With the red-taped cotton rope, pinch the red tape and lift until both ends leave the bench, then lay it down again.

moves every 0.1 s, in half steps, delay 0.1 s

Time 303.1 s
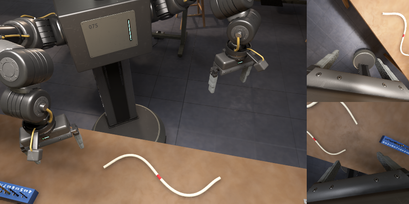C549 R431648332500600500408500462110e382576369 L558641389500600500408500462110e567570450

hold
B500500505
B500500518
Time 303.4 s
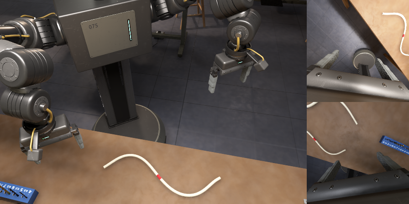C549 R431648332500600500408500462110e382576369 L558641389500600500408500462110e567570450

R502500501 L502500501 B500500536
R506498501 L505500503 B500500551
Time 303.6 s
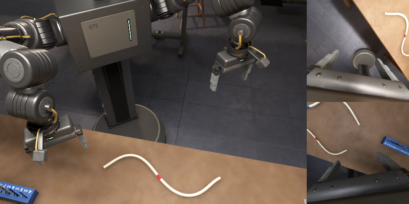C549 R435648332500600500409500459110e384576368 L560641393500600500409500459110e568570452

R508498502 L506502506 B500500562
R505498503 L504500505 B500500567
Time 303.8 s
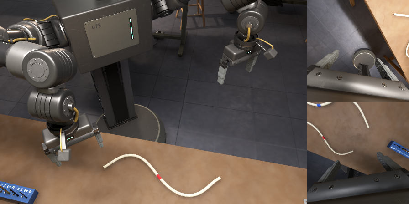C549 R449648332500600500413500452110e393576364 L568641403500600500413500451110e570570462

L501500503 B500500567
B500500561
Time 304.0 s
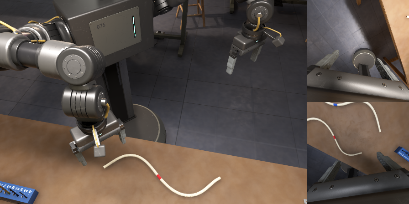C549 R466648334500600500418500443110e406576360 L577641417500600500418500443110e573570475

B500500550
B500500534
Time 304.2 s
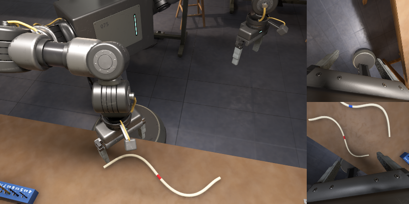C549 R476648336500600500422500437110e419576357 L582641426500600500422500437110e574570487

R497500498 L497498498 B500500517
L496498495
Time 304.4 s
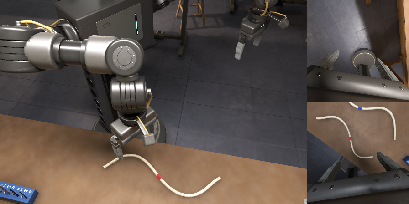C549 R486648339500600500426500433110e426576356 L586641435500600500426500433110e574570495

R493502496
hold
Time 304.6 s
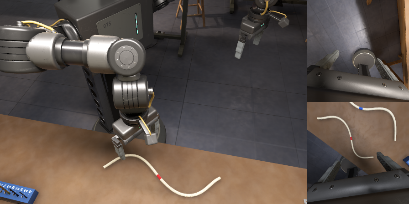C549 R486648338500600500426500433110e427576356 L585641435500600500426500432110e574570496

hold
hold
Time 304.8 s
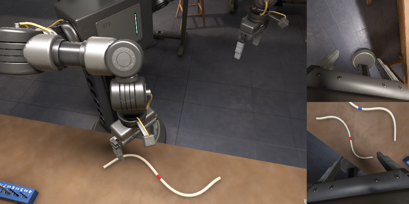C549 R485648338500600500426500433110e427576356 L585641435500600500426500433110e574570495

R520510498500502500460e519498506
R536524493500502500460e541504509
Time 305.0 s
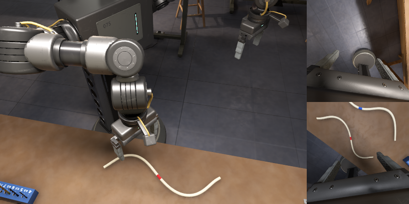C549 R486648338500600500426500433110e427576356 L585641435500600500426500433110e574570495

R549548491500504500460e550526501
R552572490500504500500
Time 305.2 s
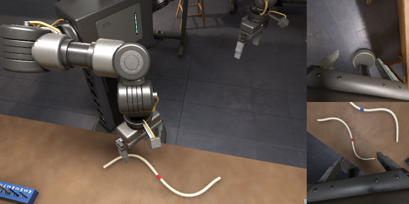C549 R490651337500600500425500433102e430576357 L585641435500600500426500433110e574570495

R545588494500504500460
R535594495498504499460
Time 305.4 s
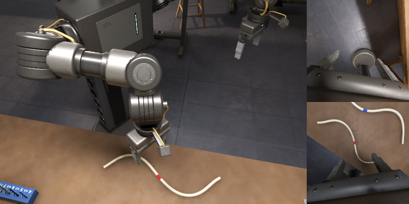C549 R494657337499600500424500434080e436580356 L585641435500600500426500433110e574570495

R525596496498506499500
R518596497498506499500
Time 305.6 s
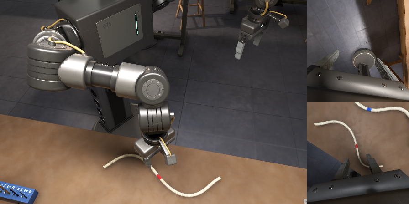C549 R498669336499600500423500436044e440586354 L585641435500600500426500433110e574570495

R514590496
R508578498501504498500e511544488 L500500500
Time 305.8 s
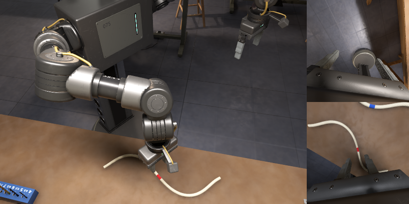C549 R500679336499600500422499437040e442593353 L585641435500600500426500433110e574570495

R504560500
R502542501498502499500
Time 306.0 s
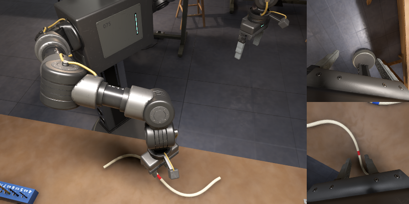C549 R501686335500600500421500438040e444598351 L585641435500600500426500433110e574570495

R500522500
R500506500
